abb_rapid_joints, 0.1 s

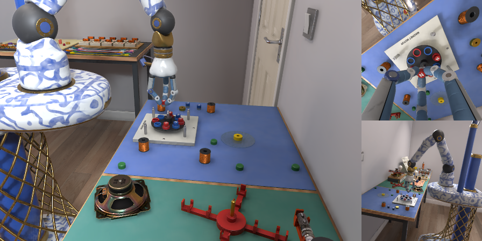R joints -57 35 -43 128 45 33 -49, 393 119 112, 0 -1 -100, 88 48 0, 12, tips 0 -14 146, 12 7 147, -12 7 146. Torso joints 580. Base. Camera 547 -768 471, -10 90 -44, 99 11 1
MoveAbsJ [-57.1,35.1,-43.0,128.4,45.3,32.9,-49.4], vmax, fine, tool0;
g_MoveTo 11.8;
Set_thumb [0.0,-14.3,146.4];
Set_index [11.9,6.5,146.7];
Set_middle [-11.9,7.1,146.3];
Set_torso [580.2];
Set_base [0.0,0.0,0.0];

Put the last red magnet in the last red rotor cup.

MoveAbsJ [-54.7,36.1,-38.4,131.1,49.5,28.1,-52.6], vmax, fine, tool0;
g_MoveTo 0.0;
Set_thumb [0.0,-4.2,141.4];
Set_index [-2.3,-3.0,137.8];
Set_middle [1.9,-1.1,138.4];
Set_base [0.1,0.0,0.0];
